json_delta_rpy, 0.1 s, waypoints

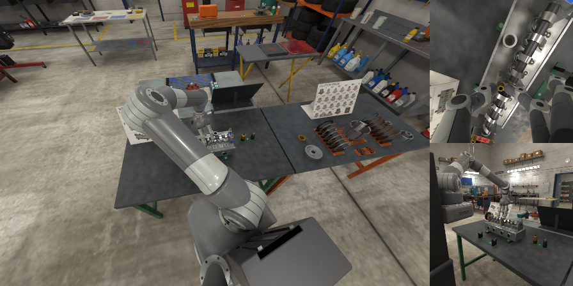R 599 -70 206, 0 0 -100, -99 -11 0, 13, tips 0 -20 176, 30 95 176, 0 16 178, -30 95 176. Base. Head -26 55. Camera 5 125 960, 52 -25 -82, -44 -90 0

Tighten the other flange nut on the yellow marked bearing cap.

{"arm": {"position": {"x": -0.7, "y": -0.2, "z": -1.0}, "rotation": {"roll": 0.0, "pitch": 0.0, "yaw": 0.3}, "grip": 0.11, "thumb": {"thumb_x": 0.0, "thumb_y": -1.6, "thumb_z": -0.1}, "index": {"index_x": 0.0, "index_y": 14.0, "index_z": -7.0}, "middle": {"middle_x": 0.0, "middle_y": 2.9, "middle_z": 0.1}, "ring": {"ring_x": 0.0, "ring_y": 13.0, "ring_z": -7.0}}, "head": {"pan": 1.0, "tilt": 0.4}}
